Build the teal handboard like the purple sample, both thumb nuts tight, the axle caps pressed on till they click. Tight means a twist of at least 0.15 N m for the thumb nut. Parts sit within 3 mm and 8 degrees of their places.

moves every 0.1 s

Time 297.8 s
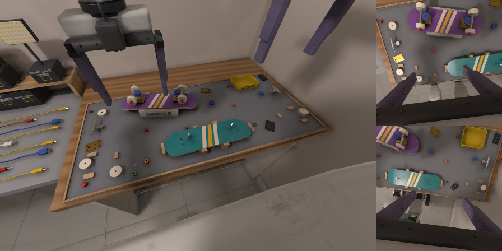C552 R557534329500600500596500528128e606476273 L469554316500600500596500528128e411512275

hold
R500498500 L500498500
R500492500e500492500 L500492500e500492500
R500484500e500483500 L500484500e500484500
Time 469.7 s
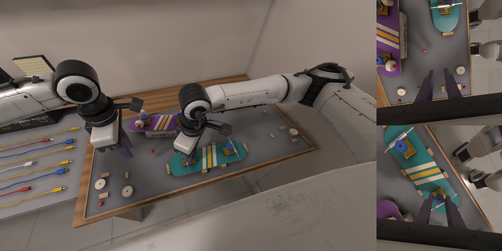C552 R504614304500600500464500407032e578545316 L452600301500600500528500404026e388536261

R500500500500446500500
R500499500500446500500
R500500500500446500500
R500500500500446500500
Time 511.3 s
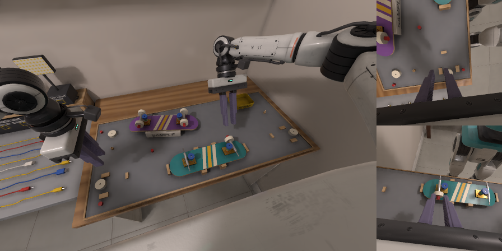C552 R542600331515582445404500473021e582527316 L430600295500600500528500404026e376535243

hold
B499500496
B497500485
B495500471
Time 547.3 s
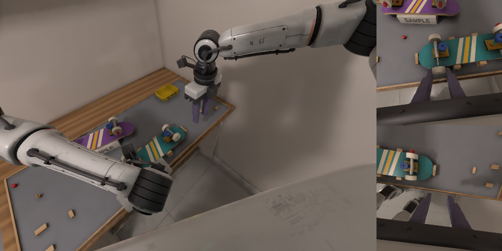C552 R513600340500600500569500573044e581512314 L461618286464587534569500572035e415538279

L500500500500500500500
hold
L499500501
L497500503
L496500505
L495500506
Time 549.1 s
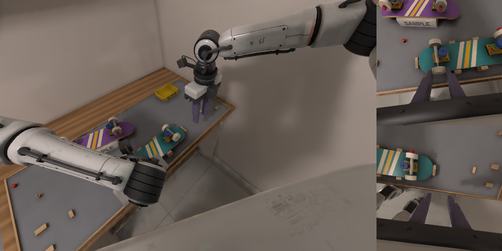C552 R513600340500600500569500573044e581512314 L458618290464587534569500573035e412537278

L493500506
L495500504
hold
L500500501
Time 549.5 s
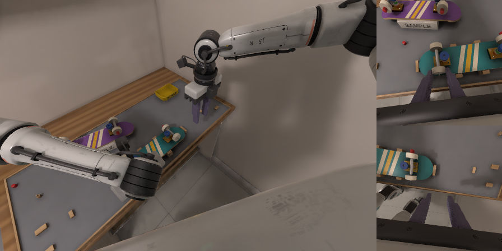C552 R513600340500600500569500573044e581512314 L456618291464587534568500573035e409537277

hold
hold
L500500500500500500514
L500500500500500500509
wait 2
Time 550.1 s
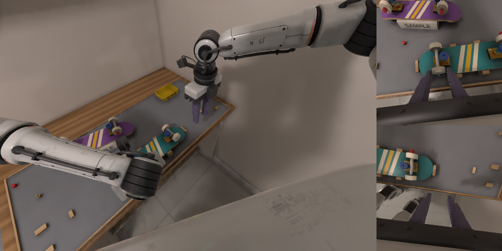C552 R513600340500600500569500573044e581512314 L456618291464587534568500573049e410537277

L501497499
L506486494
L508474490500501500485
L494474490496507497500
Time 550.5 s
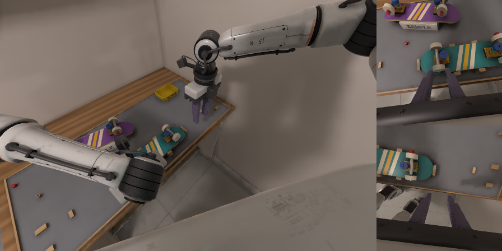C552 R513600340500600500569500573044e581512314 L458612289464587534569500572029e411534277

L476481493492513494500
L463487495490516492500
L457491497489518492500
L455492498487519492500
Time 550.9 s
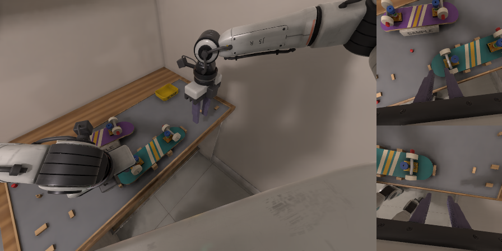C552 R513600340500600500569500573044e581512314 L446606287479593529582501557029e384526256

L453493497486520493500
L451495497485521494500
L450496498485522495500
L450498498484522496500
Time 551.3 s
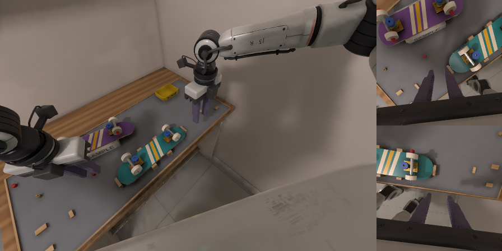C552 R513600340500600500569500573044e581513314 L425603286496599512596500530029e370525228

L449500497483523498500
L448500497483523500500e502497505
L447500497483523502500e504494513
L446500498482524504500
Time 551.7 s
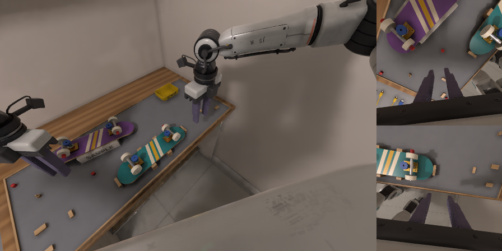C552 R513600340500600500569500573044e581512314 L403602284500599487600499496029e370524227

L445500498482525505500
L444501497482525507500
L443503496483525509500
L444508497484525510500e509501522
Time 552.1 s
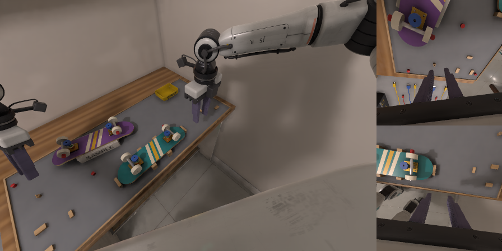C552 R513600340500600500569500573044e581512314 L375603283482591461590499456029e373524237

L445513498485525512500e509503521
L446518498486524513500e508508518
L448522498488523513500
L451522499490522513500
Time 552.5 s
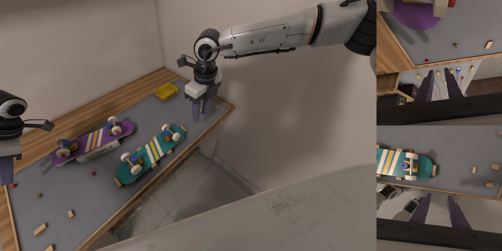C552 R513600340500600500569500573044e581512314 L352610281454576454570499428029e376527244

L455522500491521513500
L469521501494515510500e502518502
L485519501498508505500
L495512501500504502500
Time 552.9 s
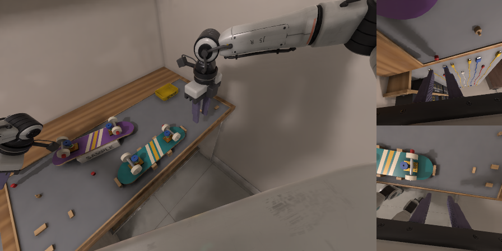C552 R513600340500600500569500573044e581512314 L338619280436565459554499416029e377534245

hold
L501501501500501501500
hold
L500501500
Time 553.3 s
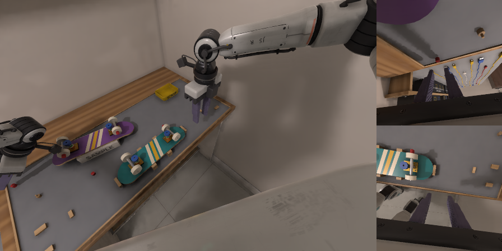C552 R513600340500600500569500573044e581512314 L338620281435564460552500415029e377535246

L500510500
L500520500
L500519500
L500513500
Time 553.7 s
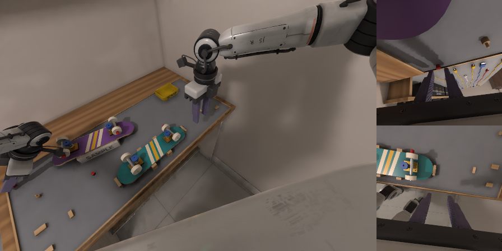C552 R513600340500600500569500573044e581512314 L337626281435564460552500415029e379539247

hold
L500502500
L500500500500500500471
L500500500
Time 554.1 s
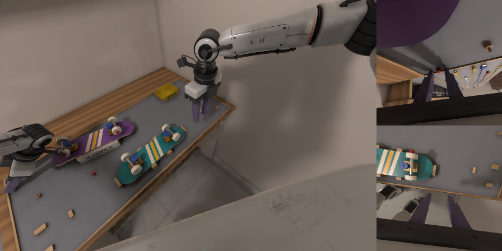C552 R513600340500600500569500573044e581512314 L337628281435564460552500415029e379540248

hold
hold
hold
hold
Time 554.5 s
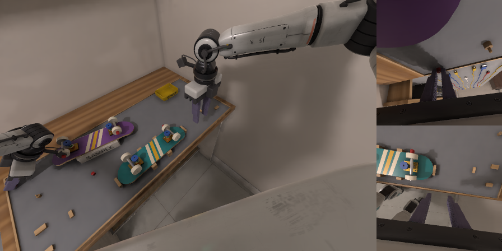C552 R513600340500600500569500573044e581512314 L337628281435564460552500415012e379540248

hold
hold
hold
hold
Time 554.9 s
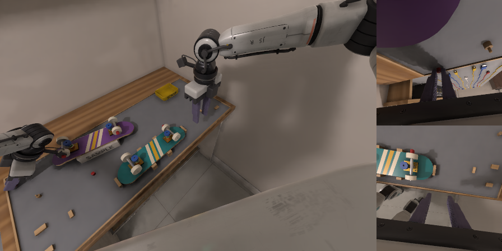C552 R513600340500600500569500573044e581512314 L337628281435564460552500415012e379540248

hold
L500493500
L502485500501501499500
L511476503503504495500
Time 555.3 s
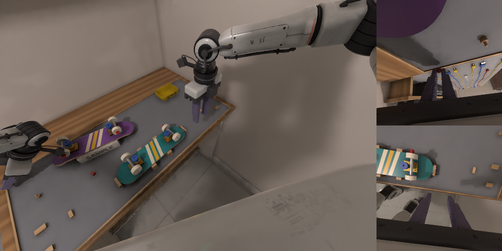C552 R513600340500600500569500573044e581512314 L338625281435565461551500414012e378538246

L521470506504508491500
L530468509505511488500
L537470510506513485500e488476469
L540471511506515483500
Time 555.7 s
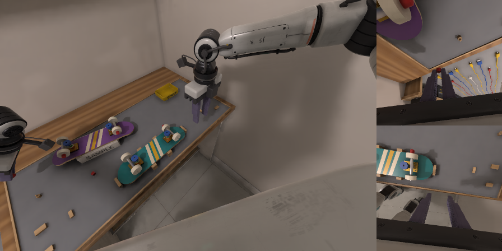C552 R513600340500600500569500573044e581512314 L353610285444580480534500406012e372527234

L543474512505516481500
L547481513504517479500
L550488514503518477500
L551495515502519476500
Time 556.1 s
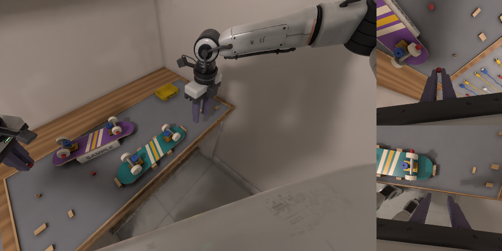C552 R513600340500600500569500573044e581512314 L371603290465594496511500401012e369524224

L551499515501519476500
L552501515499519476500e502499508
L552501516497519475500e504498516
L552500516495519476500
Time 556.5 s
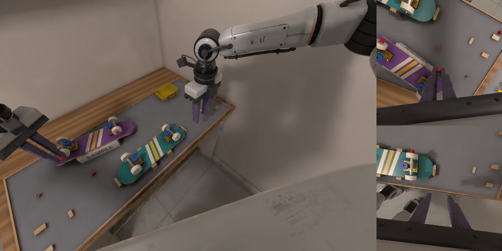C552 R513600340500600500569500573044e581512314 L396602298505600498478499402012e370523227

L552502515494519477500
L551506515493519478500
L549511514491519479500
L547516513490518480500e524518548
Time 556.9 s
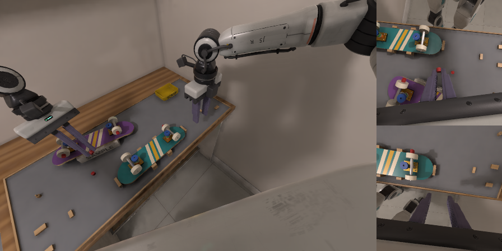C552 R513600340500600500569500573044e581512314 L418606304534592479450499413012e376528243

L545519513490516482500
L541520512490515485500
L536520511490514488500
L524519507494509492500
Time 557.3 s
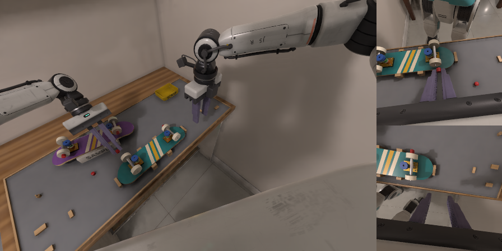C552 R513600340500600500569500573044e581512314 L434613308545579459433499425012e393540265

L511516503498504496500
L502510501
hold
hold
hold
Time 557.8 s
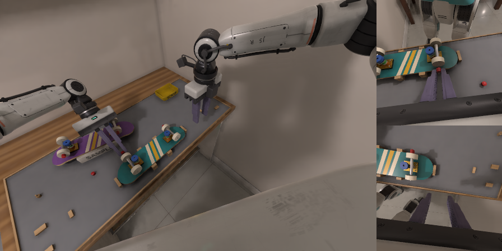C552 R513600340500600500569500573044e581512314 L437618309547577456431501428012e397544268

hold
hold
L499500500
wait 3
L501500498
L503501496499499500500
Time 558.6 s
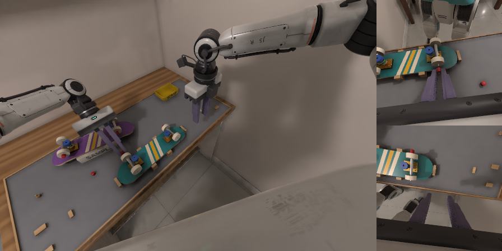C552 R513600340500600500569500573044e581512314 L437618309547577456431500428012e397544267

L505501495
L505500495500500500500
L503500497
hold
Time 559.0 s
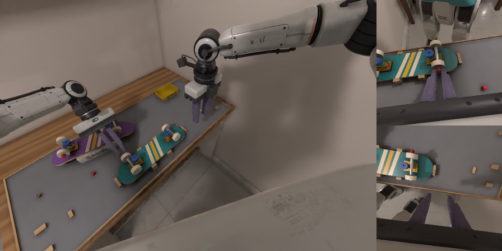C552 R513600340500600500569500573044e581512314 L439618307547577456431500427012e395544266

hold
hold
hold
hold
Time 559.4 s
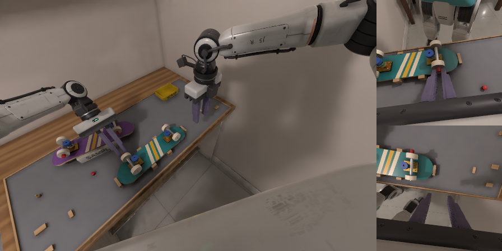C552 R513600340500600500569500573044e581512314 L439618307547577456431500427012e396544266

L501500499
hold
hold
hold
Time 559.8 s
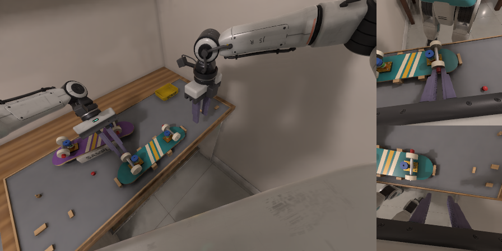C552 R513600340500600500569500573044e581512314 L439618307547577456431500427012e395544266

hold
hold
hold
hold
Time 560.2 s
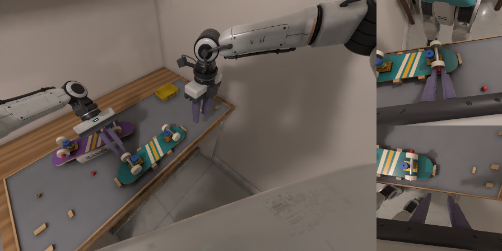C552 R513600340500600500569500573044e581512314 L439618307547577456431500427012e395544266

hold
L503500497e498496499
L506500494
hold
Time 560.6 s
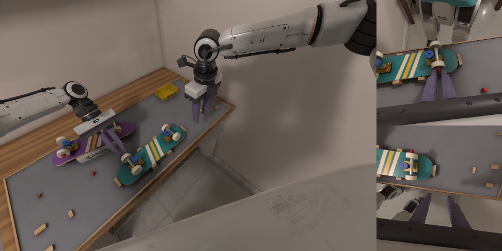C552 R513600340500600500569500573044e581512314 L440618306546577456431500427012e394543265

L503501497
hold
hold
hold
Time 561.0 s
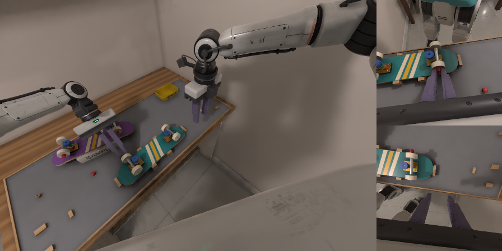C552 R513600340500600500569500573044e581512314 L440618306547577456431500427012e394543265

hold
hold
hold
hold
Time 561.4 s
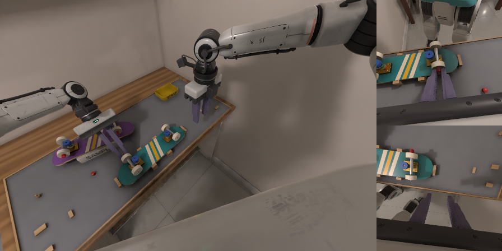C552 R513600340500600500569500573044e581512314 L440618306547577456431500427012e394543265

hold
hold
L501501500
L498500502
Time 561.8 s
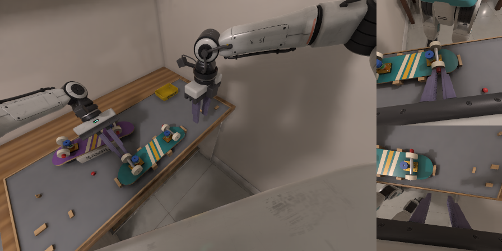C552 R513600340500600500569500573044e581512314 L440618306547577456431500427012e395543266

hold
hold
hold
hold
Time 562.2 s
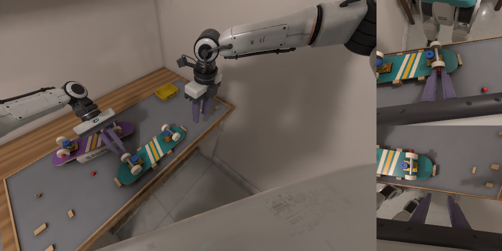C552 R513600340500600500569500573044e581512314 L439618306547576456431500427012e395543266

hold
L499500501
hold
hold
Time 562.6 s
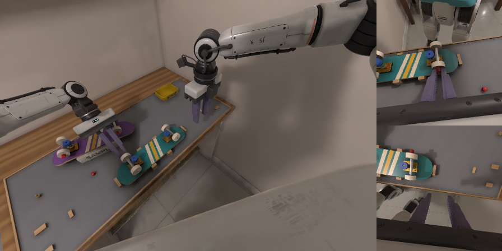C552 R513600340500600500569500573044e581512314 L439618306547577456431500427012e395543266

hold
hold
hold
hold
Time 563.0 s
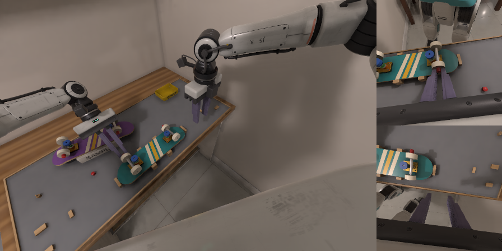C552 R513600340500600500569500573044e581512314 L439618306547576456431500427012e395543266

hold
hold
hold
hold
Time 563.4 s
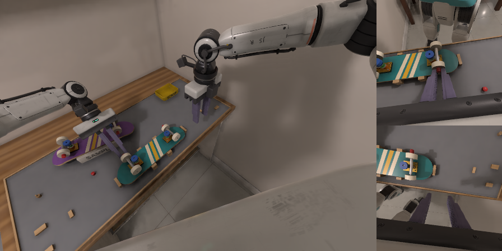C552 R513600340500600500569500573044e581512314 L439618306547576456431500427012e395543266

hold
hold
hold
hold
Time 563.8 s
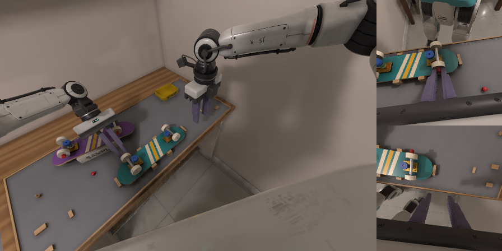C552 R513600340500600500569500573044e581512314 L439618307547576456431500427012e395543266

hold
hold
hold
hold
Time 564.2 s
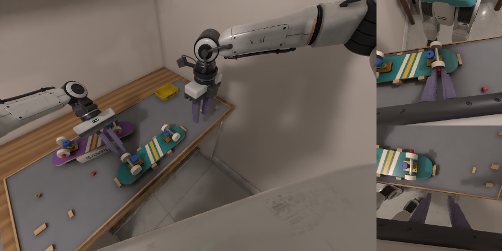C552 R513600340500600500569500573044e581512314 L439618307547576456431500427012e395543266

hold
hold
hold
hold
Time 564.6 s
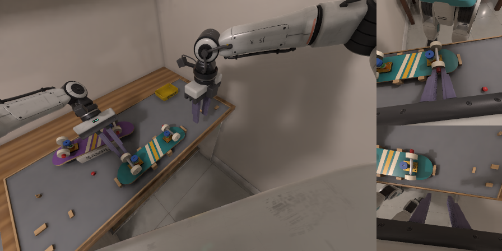C552 R513600340500600500569500573044e581512314 L439618307547576456431500427012e395543266

hold
hold
hold
hold
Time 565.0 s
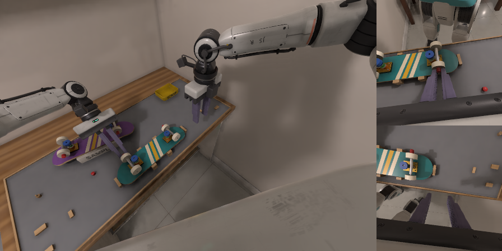C552 R513600340500600500569500573044e581512314 L439618307547576456431500427012e395543266

hold
hold
hold
hold
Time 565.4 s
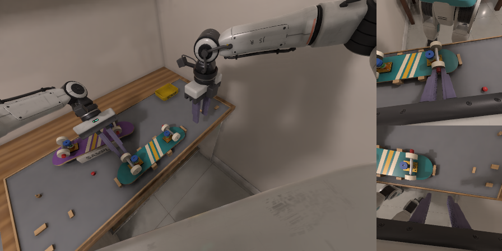C552 R513600340500600500569500573044e581512314 L439618307547576456431500427012e395543266

hold
hold
hold
hold
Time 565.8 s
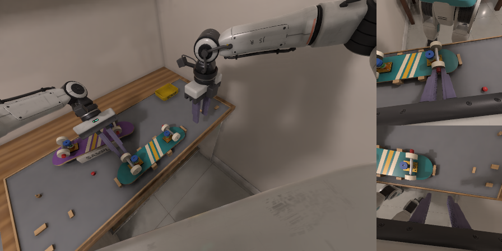C552 R513600340500600500569500573044e581512314 L439618307547576456431500427012e395543266

hold
hold
hold
hold
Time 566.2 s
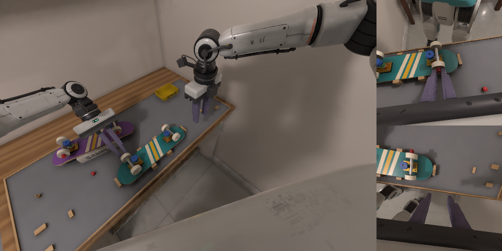C552 R513600340500600500569500573044e581512314 L439618307547576456431500427012e395543266

hold
hold
hold
hold
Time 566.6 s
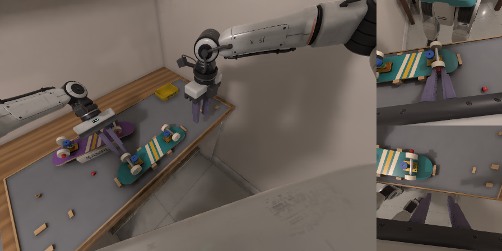C552 R513600340500600500569500573044e581512314 L439618307547576456431500427012e395543266

hold
hold
hold
hold
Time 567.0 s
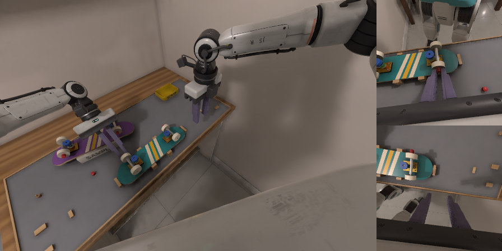C552 R513600340500600500569500573044e581512314 L439618307547576456431500427012e395543266

hold
hold
hold
hold
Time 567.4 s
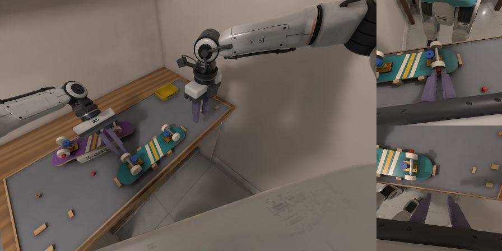C552 R513600340500600500569500573044e581512314 L439618307547576456431500427012e395543266

hold
L499500501500500500515
L499500501500500500509
hold
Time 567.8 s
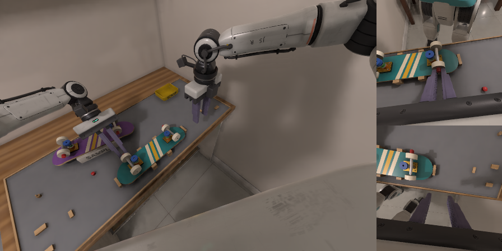C552 R513600340500600500569500573044e581512314 L439618307547576456431500427012e395543266

hold
hold
L497493503
L492485507500499500508
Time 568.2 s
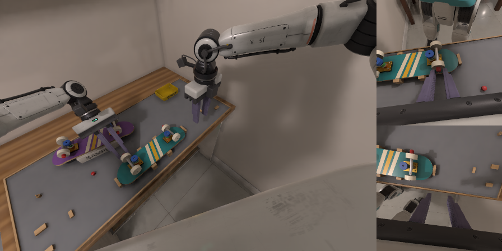C552 R513600340500600500569500573044e581512314 L438617307547577456431500427021e395543266

L488485503503493503500
L486490493505485507500
L487494483507478511500e457478455
L489499478507474513500e459477447
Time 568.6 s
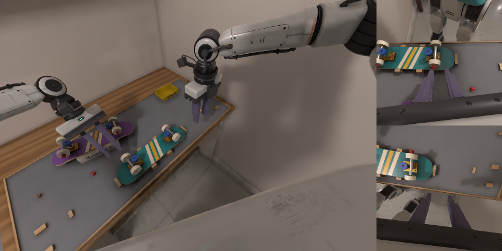C552 R513600340500600500569500573044e581512314 L433612305546584471448499415029e383536254

L491501476506473513500
L491501475505473513500
L491501475503473514500
L492501475501473515500
